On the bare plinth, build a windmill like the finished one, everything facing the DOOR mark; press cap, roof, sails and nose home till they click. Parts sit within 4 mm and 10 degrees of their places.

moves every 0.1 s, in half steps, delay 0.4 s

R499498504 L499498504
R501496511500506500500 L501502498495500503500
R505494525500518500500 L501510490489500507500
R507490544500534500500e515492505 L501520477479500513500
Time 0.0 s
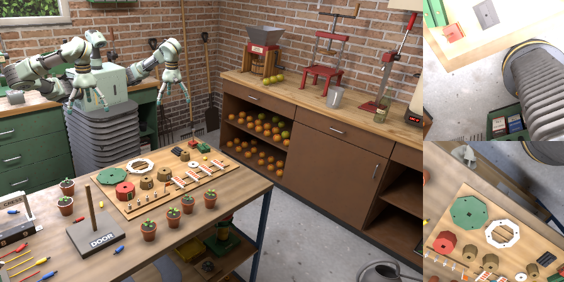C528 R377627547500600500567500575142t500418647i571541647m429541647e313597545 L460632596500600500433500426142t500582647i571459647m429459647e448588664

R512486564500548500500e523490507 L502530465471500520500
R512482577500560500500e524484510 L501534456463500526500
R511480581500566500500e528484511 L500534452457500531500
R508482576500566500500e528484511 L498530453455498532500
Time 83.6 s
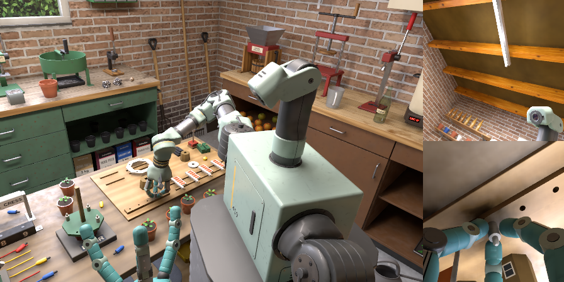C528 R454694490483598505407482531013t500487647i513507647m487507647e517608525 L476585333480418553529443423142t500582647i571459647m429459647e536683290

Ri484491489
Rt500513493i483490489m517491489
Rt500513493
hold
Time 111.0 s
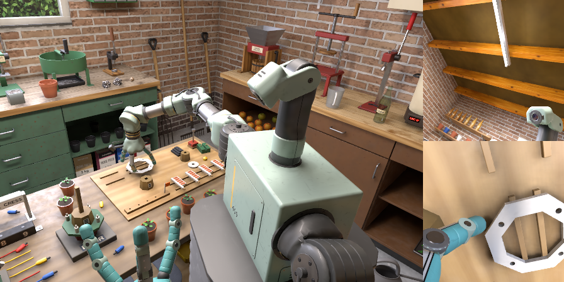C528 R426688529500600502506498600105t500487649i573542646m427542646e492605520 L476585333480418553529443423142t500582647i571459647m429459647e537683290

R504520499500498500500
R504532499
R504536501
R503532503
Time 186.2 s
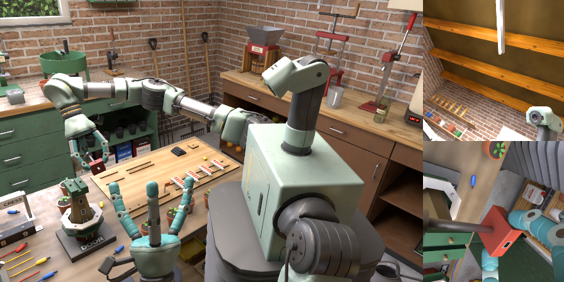C528 R414631441541585466551448432095t500389629i525511649m474510649e458588481 L478585358489417555516443419142t500582647i571459647m429459647e531683305

hold
hold
hold
hold
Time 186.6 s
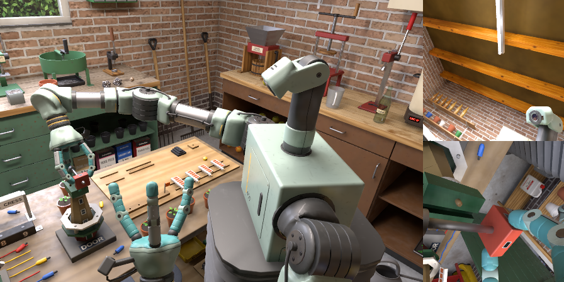C528 R409635432538584461557445439095t500389629i525511649m474510649e455592473 L478585358489417555516444419142t500582647i571459647m429459647e531683305

hold
hold
R508500500
hold
R508500502
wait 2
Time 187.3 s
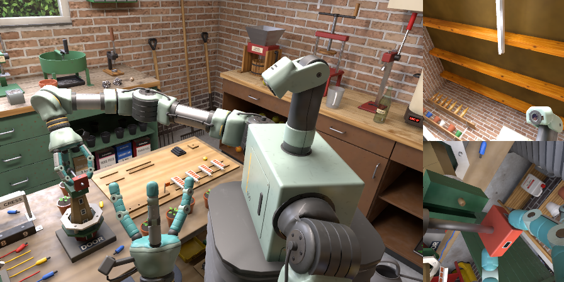C528 R409636432538584460558445439095t500389629i525511649m474510649e455592474 L478585358489418555516443419142t500582647i571459647m429459647e531683305

hold
R505498497502500501500
R504500495
R503504490503498503500
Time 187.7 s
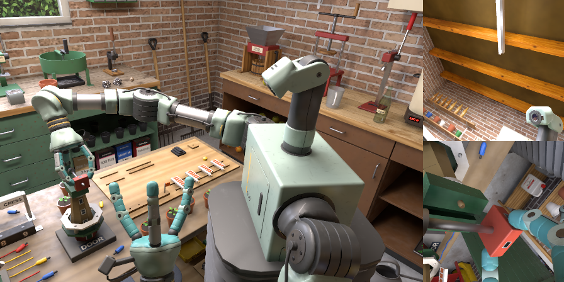C528 R409636433538584460558445439095t500389629i525511649m474510649e455592474 L478585358489418555516443419142t500582647i571459647m429459647e531683305

R501506490
R502508492
R504508495501500502500
R504508499
R504508501
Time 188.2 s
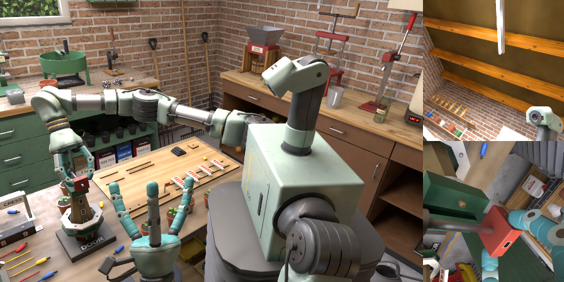C528 R409637432537585462559447439095t500389629i525511649m474510649e455593473 L478585358489418555516443419142t500582647i571459647m429459647e531683305

R503510503
R501510502
R504510501
R504510499
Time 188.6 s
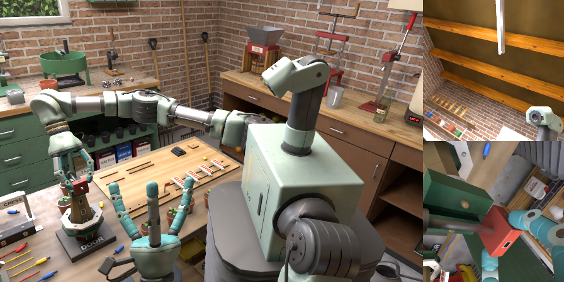C528 R408639431536585462559448439095t500389629i525511649m474510649e455594474 L478585358489418555516443419142t500582647i571459647m429459647e531683305

R506512500
R506512500
R504510499
R504510499
